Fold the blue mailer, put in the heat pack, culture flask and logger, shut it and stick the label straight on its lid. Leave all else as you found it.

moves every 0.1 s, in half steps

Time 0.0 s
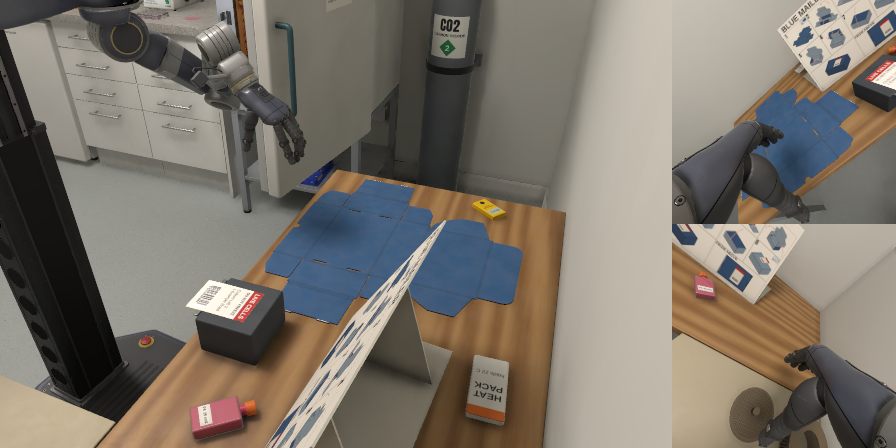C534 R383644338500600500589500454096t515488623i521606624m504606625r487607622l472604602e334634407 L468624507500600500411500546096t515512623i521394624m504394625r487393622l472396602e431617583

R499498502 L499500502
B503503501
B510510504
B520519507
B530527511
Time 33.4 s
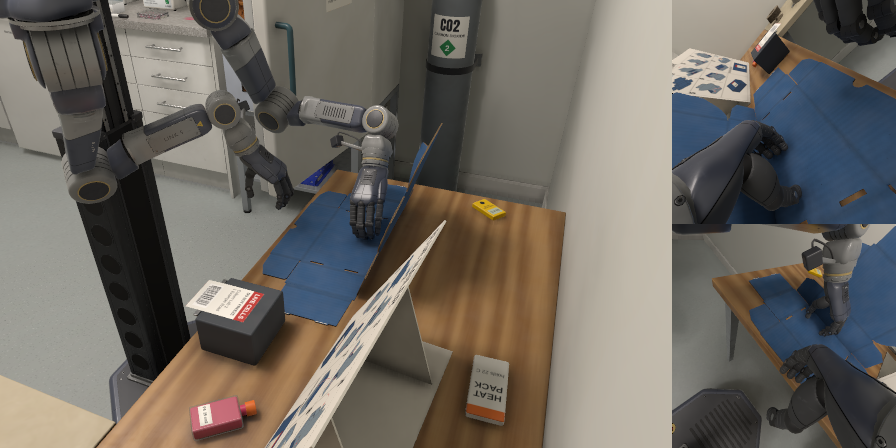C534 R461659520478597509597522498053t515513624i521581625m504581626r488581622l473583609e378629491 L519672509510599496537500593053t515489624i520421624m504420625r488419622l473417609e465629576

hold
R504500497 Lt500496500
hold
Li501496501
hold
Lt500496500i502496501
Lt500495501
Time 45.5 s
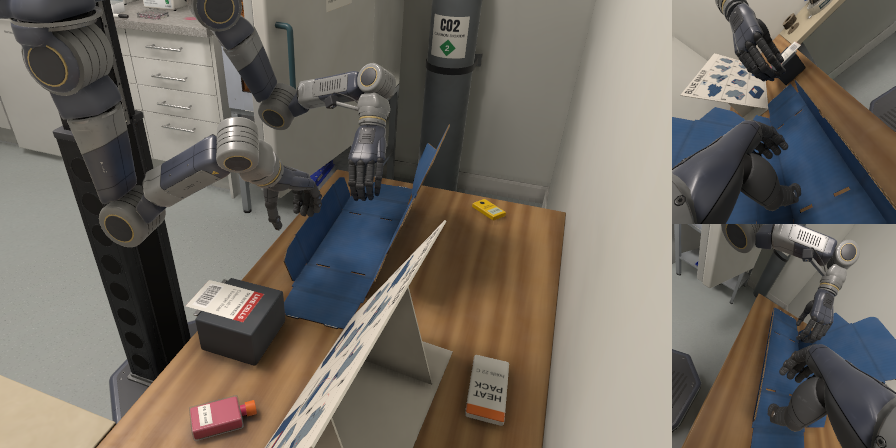C534 R480641471502600503559496581046t515518624i521578625m504580625r488581622l472583609e408635463 L517649516507600496527502596052t515487624i521419625m504420625r488419622l473417609e465628580

R544498495500484500500 L473472577497474505500
R554500508500482500500 L467488588496476501500
R560504525498482500500 L465502590498480498500
R562510547498482500500 L463512591497482496500
R561514568498482500500 L463516591497484494500
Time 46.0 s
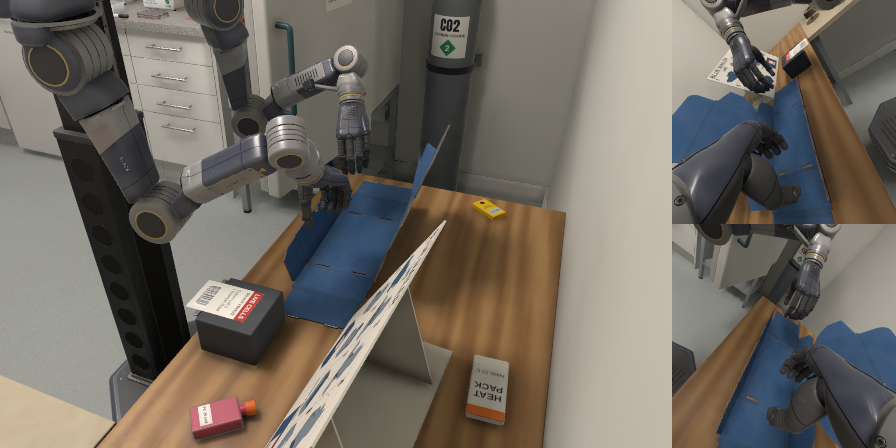C534 R495642476500600502545498589052t515514624i521580625m504581625r488581622l472583609e423631461 L509647539509599494506506600052t515487624i521419625m504420625r488419622l473417609e444634576

R560522576496484499500 L463516591499484496500
R556534575496486499500 L463516592499484496500
R539558555498490500500 L470530581497488496500
R518584528 L477550564497492496500
R503594508502498498500 L490570538
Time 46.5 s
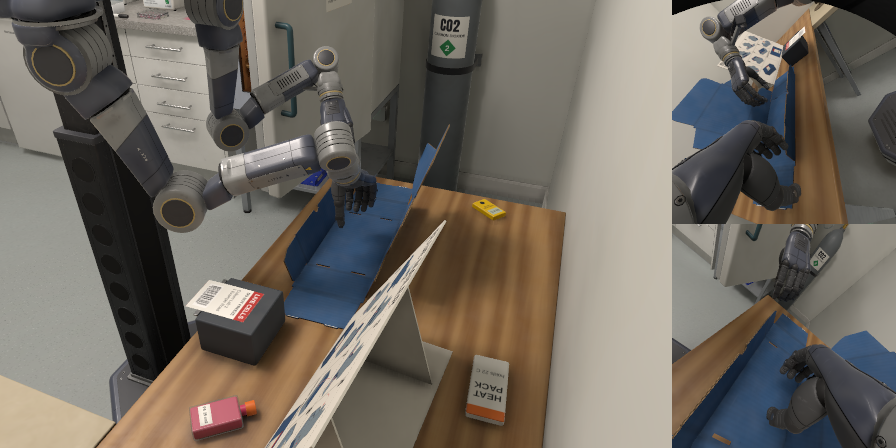C534 R508656492499600499534501594052t515514624i521580625m504581625r488581622l472583609e431628463 L501655562514599492493509599052t515487624i521419625m504420625r488419622l473417609e433636564

R498590498 L503584510502502500500
R497580496 L508568497
R498566498 L504530497
R496542501
R494526499
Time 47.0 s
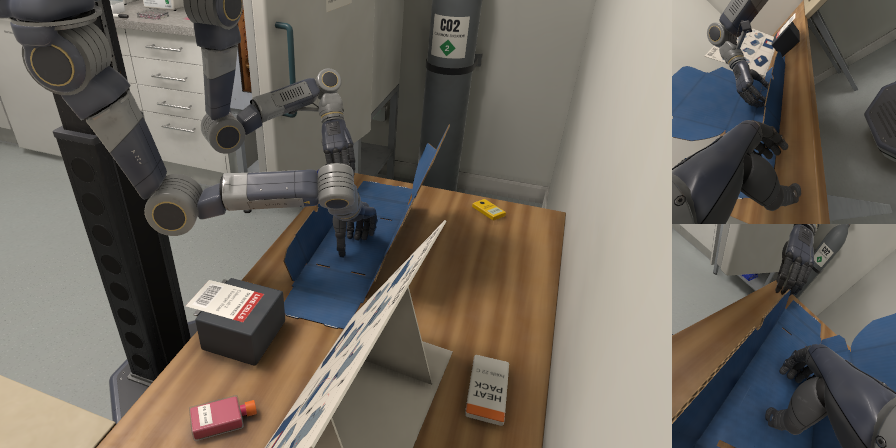C534 R509672492501600500534499594053t517512624i521579625m504580625r488581622l472583609e428629463 L502668563514599492494509599052t515487624i521419625m504420625r488419622l473417609e431636561

Rt498501500
hold
R493526497t498502501i500502501
hold
Rt497503501i500503501
L502498498
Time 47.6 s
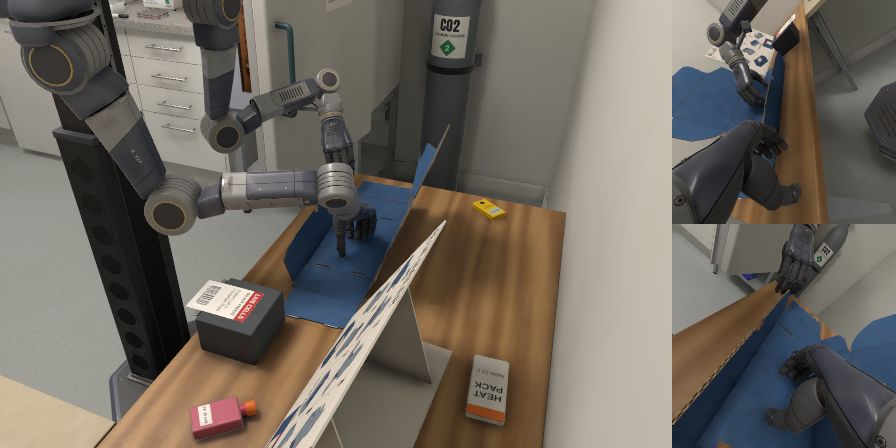C534 R509672492501600500534500594053t516512625i521579626m504581625r488581622l472583609e428629463 L502668563514599492494509599052t515487624i521419625m504420625r488419622l473417609e431636561

Ri500504500
hold
Rt496503500
hold
Lt501500501i500499500
Ri499504500 Lt519490501i501489500m500494502r500499500
L502500500t544468492i502467493m500479503r499486501l498496499
Rt495503499 Lt553446475i504449481m500449493r497463495l495487496
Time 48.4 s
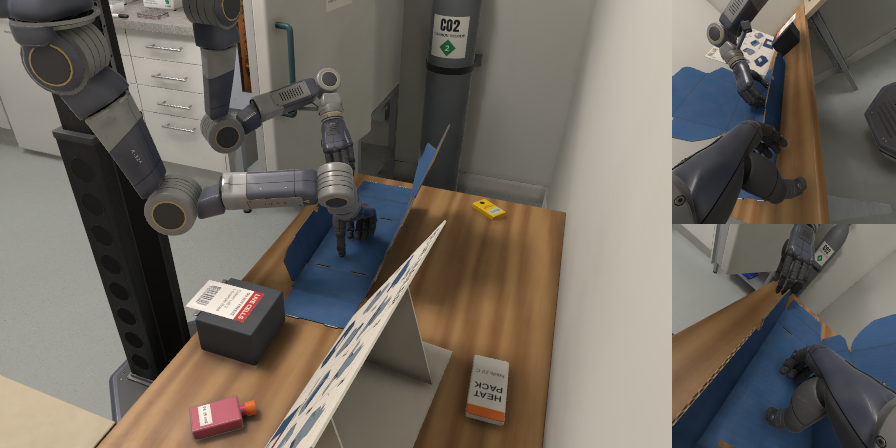C534 R509672492500600500534500594053t516513625i521580625m504581625r488581622l472583609e428629463 L502668563514599492494508599053t534478625i522407625m504412627r487416622l472416609e431636561

Ri500504501 Lt534432459i504455478m500443484r496454488l490470485
Ri500505501 Lt497435455i503470479m500456481r496452476l490469481
Rt495504500m500500501 Lt484458470i502487488m500478485r499464478l492475480
Lt487481485r500479484l497488488
Rt495505500i500507501 Lt495497500i501503503m500509506r499498498
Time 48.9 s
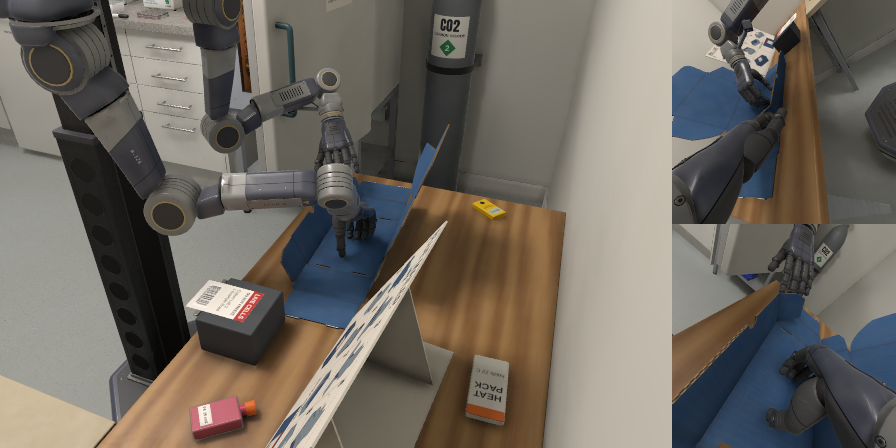C534 R508672492501600501534499594053t515512624i521579625m504581625r488581622l472583609e428629463 L502668563514599493493508599026t558398574i526358599m505353609r481359602l460379587e431636561

Rt495505500 Lt497508510i502515513m500558518r501524515l501509508
Lt490516516i502521517m500599491r507579512l506547519
Ri500507500 Lt481521516i502524516m501591451r510600472l515580496
Lt481517512m499549439r508573444l516572461
Lt486510505i500510505r504528449l516537451
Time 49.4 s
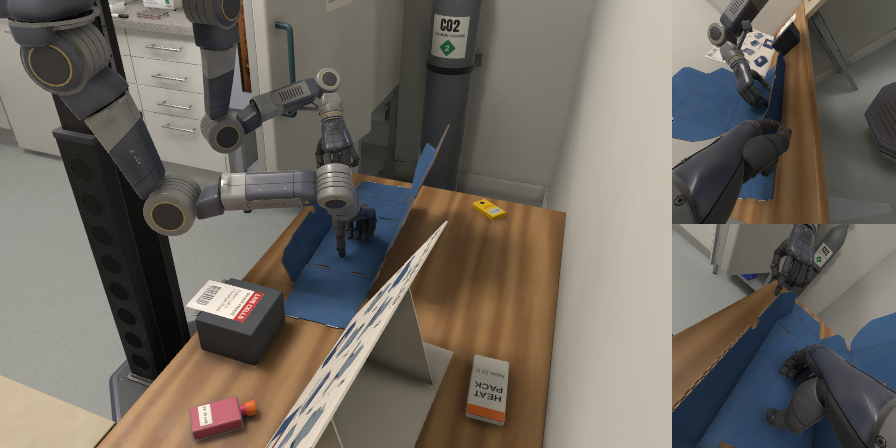C534 R508672492501600501534499594053t515513624i521580626m504581625r488581622l472583609e428629463 L502667563515599493494508599000t540417594i529385619m505460577r490461585l473457586e431636561

Lt494503501i500506503l506505469
Rt495505500 Lt498502501m500500496r500500494l501501492
L508502497t500502500i500502501r500499495l500499497
Rm499499500 L532506487502500502500t500502500m500500499
L559508475505502505500t500501499l500499499
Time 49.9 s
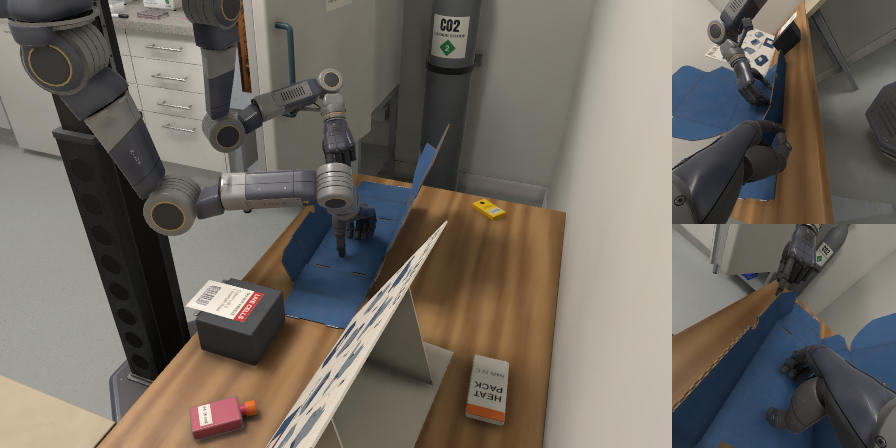C534 R508672492501600500534500594054t515513625i521581625m504581625r488581622l472583609e428629463 L505668562514599493494508599000t534422595i529390622m505460564r491462560l478462554e433636564

L567500464507506509500t499500499
L564490456510512513500e567486581
Rm500499501 L556488445511516517500
Rt496506500i501505500 L545494437509518519500
L527500425511520519500
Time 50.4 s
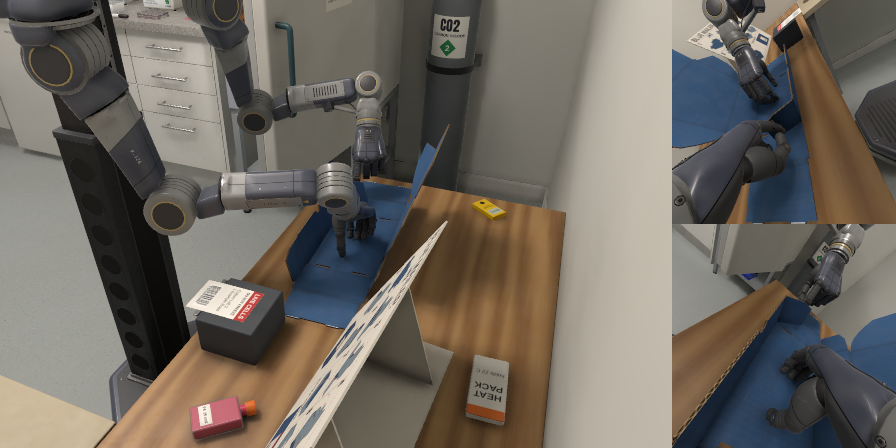C534 R508672492501600500534500594054t515512625i521582625m503580625r488581622l472583609e428629463 L520666549499600501506499600000t533422594i529391622m505460564r491462559l479463554e453631583

Ri501504500 L508504422513522516500i499498499
Rt495507499 L485508427512520514500
Rt499506499i500499500m500499500 L464512439511518508500
Rt500510499i499496500m500498500 L451512457510512502500i500497499
Rt500514499i499493500m500497500 L450510475508506501500
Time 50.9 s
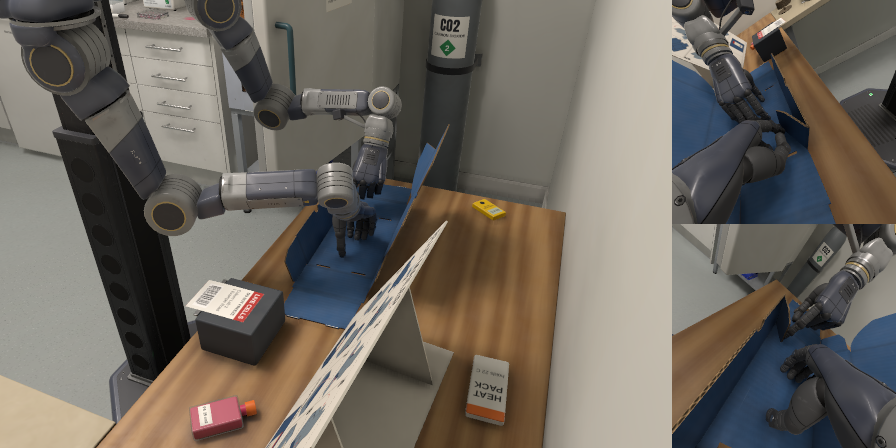C534 R509672492501600500534500594055t516511624i522584625m504580625r488581622l472583609e428629463 L514669532490598515524488596000t533422594i528391621m505460564r491462559l479463554e462629581

L470506490i501498499
L492502499502500500500
Rt500513499m500499500 L500502500
Rt500511499i500494500
Rt500508500i500495500m500501500 L507500505498500500500
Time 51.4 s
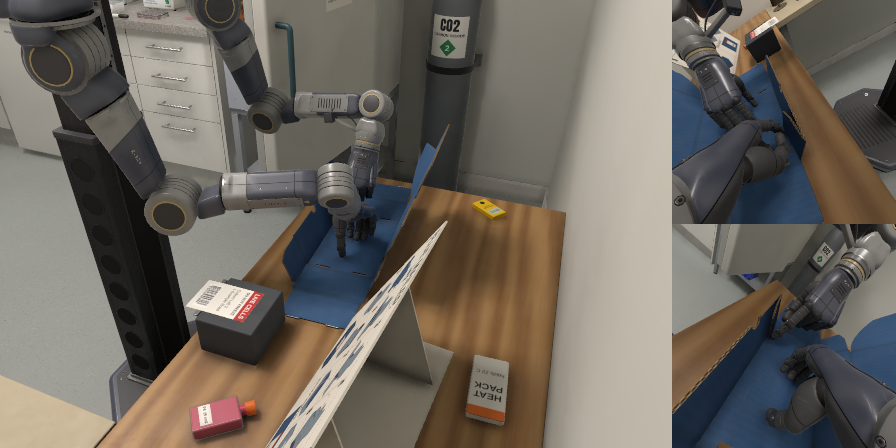C534 R509672492500600500534500594054t516512624i521584625m504578625r488581622l472583609e428629463 L510669531490598517524486596000t533422594i528389621m505460564r491462559l479463554e459630580

Rt499507500i500496500 L534490521494496499500i502500500
Rt499506500 L557482540488490498500i501501500
L549482559485482492500i501501501e498494525
L535486574484476486500i500501501
Rt499507500 L536488576484474488500
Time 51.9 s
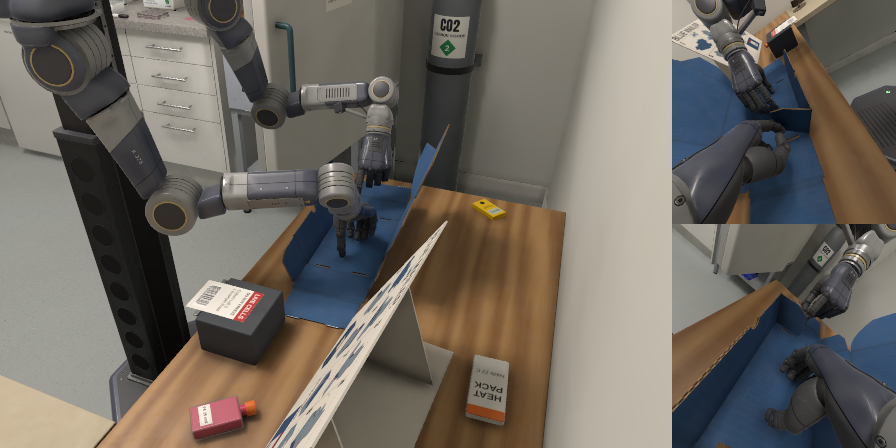C534 R509672492500600500534500594054t516511624i522583625m504578625r488581622l472583609e428629463 L521666543494600504511496599000t533422594i530389621m505460564r491462559l479463554e459629584

Rt499508499i499496500 L548490574485474494500i499501500
L569494569486474502500
Rt499509500 L587498556489476508500
L596506522492482511500
Rt499508500 L596514492494488511500
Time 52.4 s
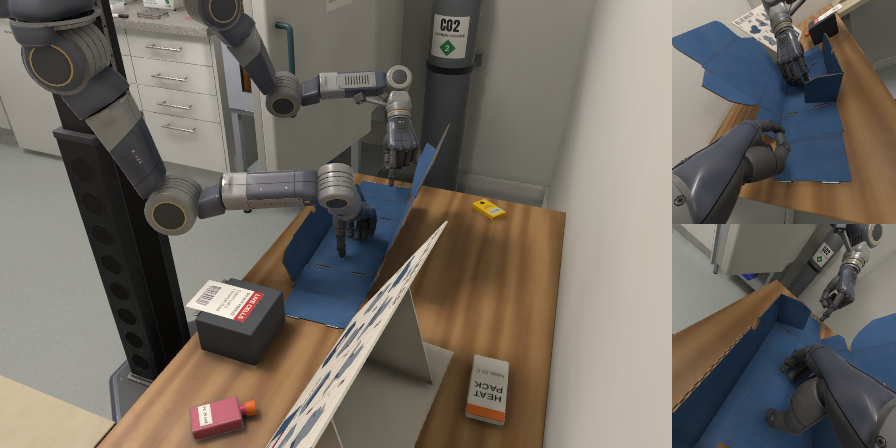C534 R509672492501600500534500594054t516511624i522583625m504579625r488581622l472583609e428629463 L541665558492599490488509599000t533422594i529390621m505460564r491462559l479463554e470622590

L584516477498494510500
L570514471499496508500
L556512467499496506500
L517508453
L475504443500498500500
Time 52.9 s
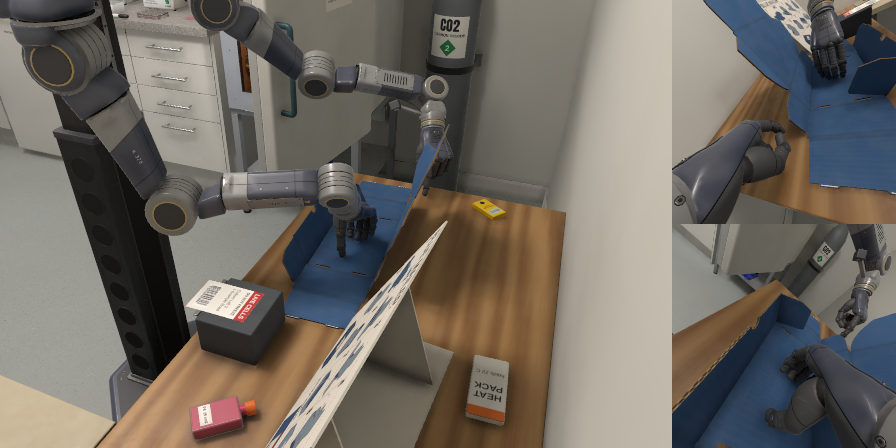C534 R509672492500600500534500594055t516511624i522583625m504578625r488581622l472583609e428629463 L557668549485598487483510598000t533422594i529390621m505460564r491462559l479463554e489609583

L445500468501496496500e430562517
L431494500505492491500e407566526
L424494505506490487500
L418496494510490484500
L419496474518492485500i501500500
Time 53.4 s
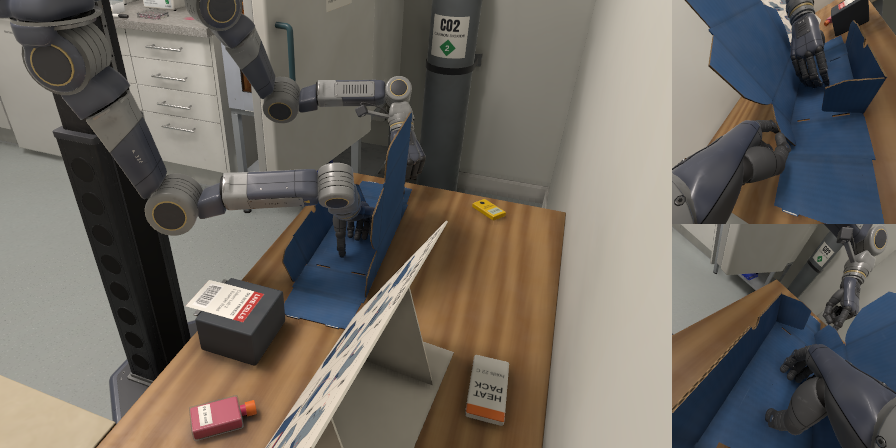C534 R509672492500600500534500594055t516511624i522583625m504578625r488581622l472583609e428629463 L539667546495600492476507597000t533422594i528391621m505460564r491462559l479463554e464627585

L428494452525494488500
L444494438529494492500
L463494431530490496500i502499500
L479496430528482496500i502499500
L490500435525476494500
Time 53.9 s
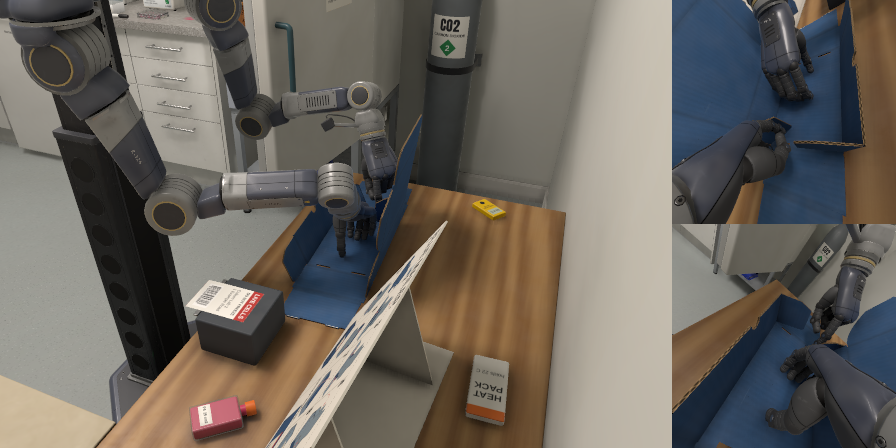C534 R509672492501600500534500594055t516511624i522583625m504579625r488581622l472583609e428629463 L525666531502598518465484592000t533422594i529391622m505460564r491462559l479463554e451633576

L499506441519472493500
L509508450511468492500i501498499
L511508466505476493500i500498499
L506504485501490496500
hold
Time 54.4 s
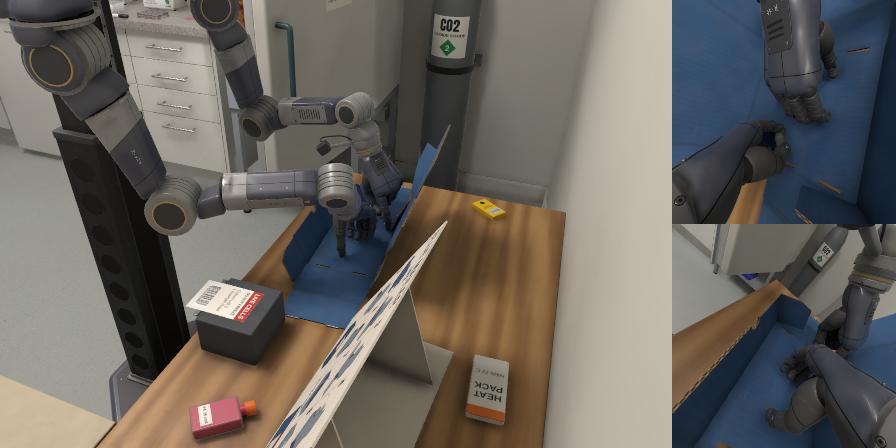C534 R509672492500600500534500594055t516511624i522583625m504579625r488581622l472583609e428629463 L526667521502596528445477581000t533422594i530390621m505460564r491462559l479463554e455633573

hold
Li499499500
hold
hold
hold
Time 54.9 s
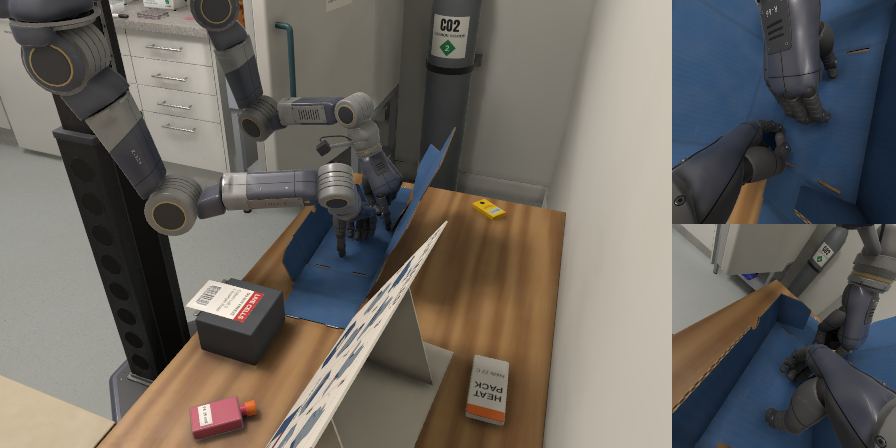C534 R509672492501600500534500594055t516511624i522583625m504579625r488581622l472583609e428629463 L526667521503596528445478581000t533422594i529390621m505460564r491462559l479463554e455633573

L502502500i499499499
hold
hold
hold
L495494521497514505500
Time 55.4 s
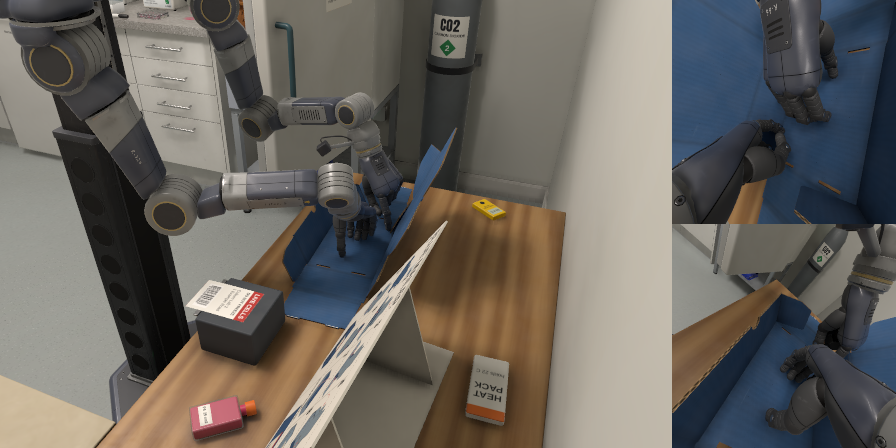C534 R509672492501600500534500594055t516511624i522583625m504579625r488581622l472583609e428629463 L526667521503596528447478582000t533422594i528389621m505460564r491462559l479463554e455633573

L492488544491530509500
L498490555485532508500e489498522
L507496560479528505500i500500501
L516500566475524506500i500501501
L523502573472518504500
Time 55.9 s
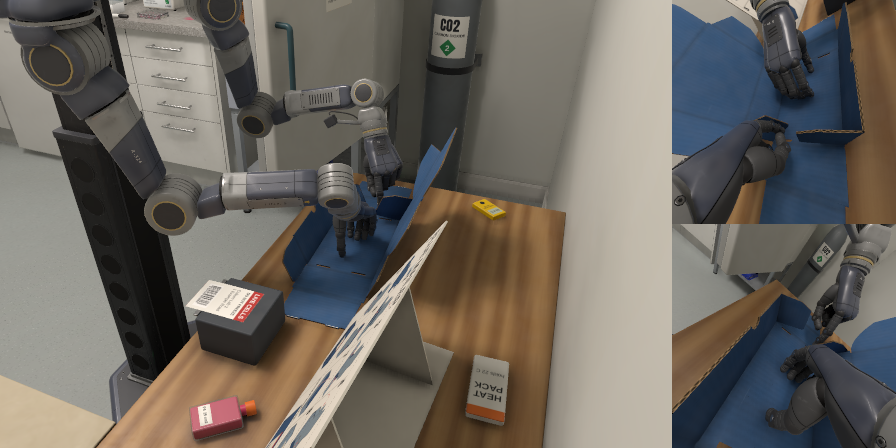C534 R509672492501600500534500594055t516512624i522583625m504579625r488581622l472583609e428629463 L528666537502600509472492596000t533422594i528389621m505460564r491462559l479463554e452632578

L525498585480512503500
L524492593494510501500
L521486598508512497500
L517484599518512495500
L515482599524512496500e523478543
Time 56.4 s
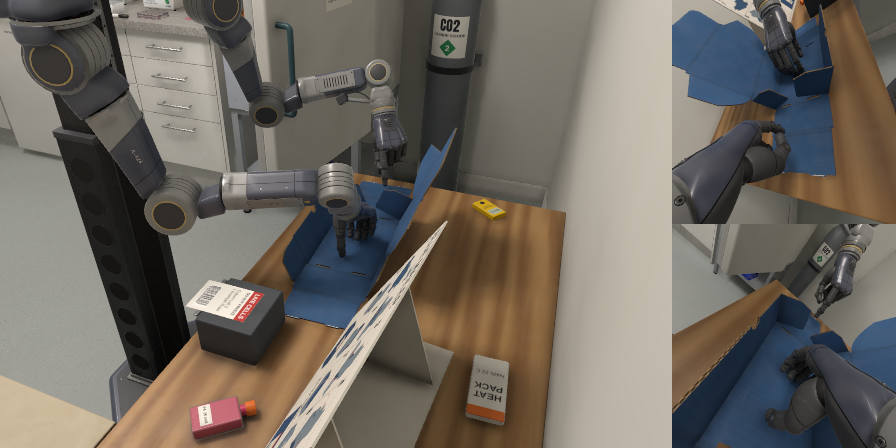C534 R509672492501600500534500594055t516511624i522583625m504579625r488581622l472583609e428629463 L533662564505599510483491598000t533422594i528390622m505460564r491462559l479463554e457629586

L515488597524512496500
L513514583518510497500
L509536561514508498500
L505528534
L503510510504500499500
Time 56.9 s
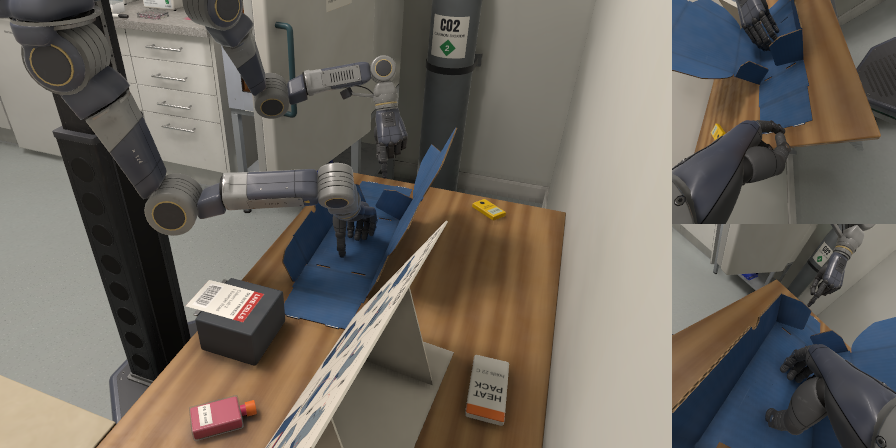C534 R509672492500600500534500594055t516511624i522583625m504579625r488581622l472583609e428629463 L536666582508597522489479597000t533422594i528390622m505460564r491462559l479463554e459625593

L502500498
hold
hold
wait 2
L499500496
hold
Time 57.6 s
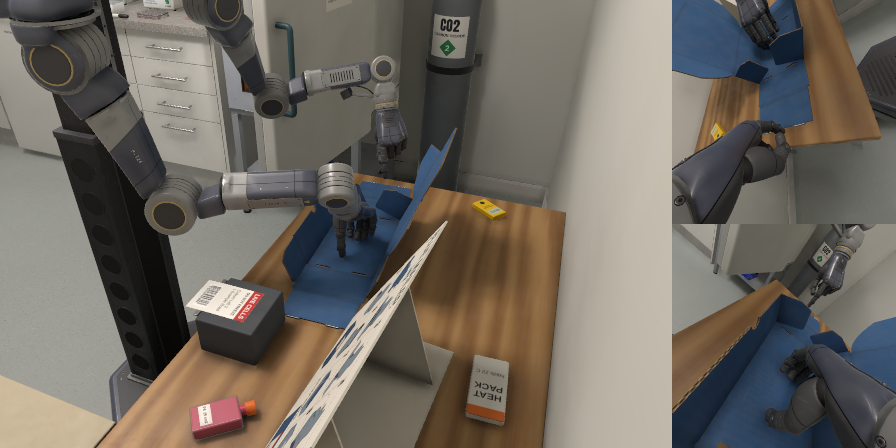C534 R509672492500600500534500594055t516511624i522583625m504579625r488581622l472583609e428629463 L536666581508597523489478597000t533422594i528390622m505460564r491462559l479463554e459625593

hold
hold
L500516498
L500530498
L500524498
L499508496
